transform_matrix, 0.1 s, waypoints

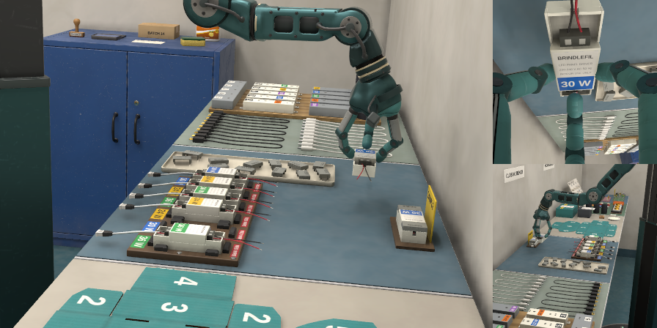R 480 -329 112, 16 28 -95, -35 91 21, 36, tips 0 -29 152, 27 16 152, -16 9 149. Base. Camera -401 -1351 462, 49 82 -28, 86 -50 5
matrix: -0.924 -0.346 0.162 0.480 -0.292 0.914 0.282 -0.329 -0.245 0.214 -0.946 0.112; gripper: 0.036; thumb: 0.000 -0.029 0.152; index: 0.027 0.016 0.152; middle: -0.016 0.009 0.149
base: 0.000 0.000 0.000

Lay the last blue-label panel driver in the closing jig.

matrix: -0.935 0.171 0.310 0.439 0.240 0.950 0.200 -0.340 -0.260 0.262 -0.929 0.118; gripper: 0.022; thumb: 0.000 -0.021 0.149; index: 0.016 0.009 0.148
base: 0.001 0.000 0.000
